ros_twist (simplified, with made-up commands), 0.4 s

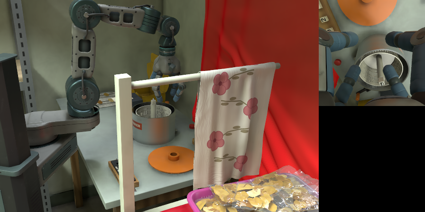R 303 -413 992, 0 0 -100, 37 93 0, 64, tips 0 -41 157, 41 0 157, 0 41 157, -42 0 157. Base. Camera -846 -667 1421, 90 22 -37, 24 -97 1

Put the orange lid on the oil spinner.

twist: {linear: {x: -0.144, y: -0.098, z: -0.120}, angular: {x: 0.00, y: 0.00, z: 0.02}}
gripper: {position: 0.064}
thumb: {thumb_x: 0.000, thumb_y: 0.000, thumb_z: 0.000}
index: {index_x: 0.000, index_y: 0.000, index_z: 0.000}
middle: {middle_x: 0.000, middle_y: 0.000, middle_z: 0.000}
ring: {ring_x: 0.000, ring_y: 0.000, ring_z: 0.000}
cmd_vel: {linear: {x: 0.000, y: 0.000}, angular: {z: 0.000}}
